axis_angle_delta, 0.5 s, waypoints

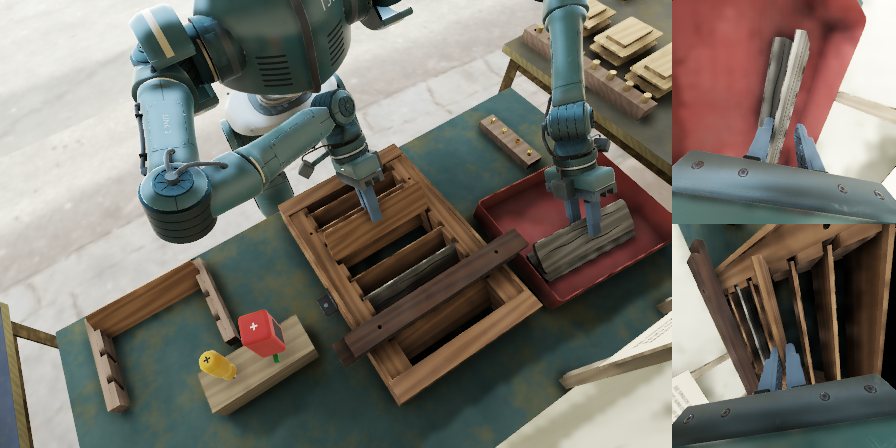R 391 -23 102, 62 -1 -79, -79 -1 -62, 7. L 614 316 49, 66 -7 -75, 74 -6 66, 30. Base. Camera 708 -236 743, -46 19 -87, 51 86 -8

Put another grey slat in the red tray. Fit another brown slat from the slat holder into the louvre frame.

right position: 3.0 -0.1 -3.7; rotation: 0.72 -0.69 0.05 0.1; gripper: 0.0
left position: 0.0 0.0 -0.1; rotation: 0.80 -0.50 0.33 0.1; gripper: 5.1
base: 0.0 0.0 0.0
